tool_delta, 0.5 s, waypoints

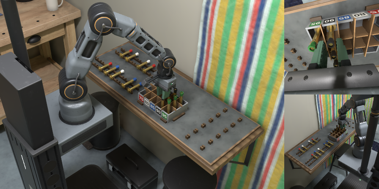R 105 1084 1283, -2 100 -3, -66 1 75, 23. Base. Camera 1216, 1 65 76, 100 -1 0

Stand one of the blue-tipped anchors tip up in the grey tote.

R477600498500498500506 B500500500
